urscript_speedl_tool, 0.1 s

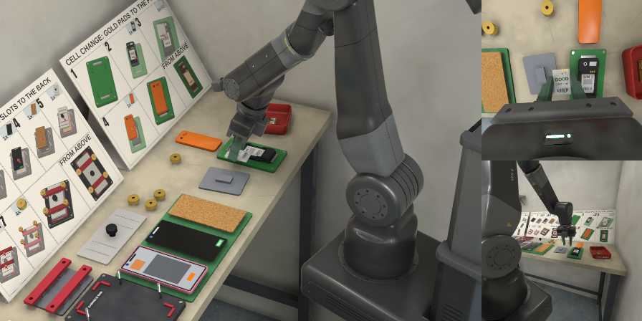R -41 1087 1483, -27 96 10, 37 1 93, 33. Camera 1144, -2 60 80, 100 3 0

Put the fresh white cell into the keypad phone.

speedl(in_tool([-0.041, 0.160, 0.017, -0.06, -0.01, 0.15]), a=5)
rq_move(202)
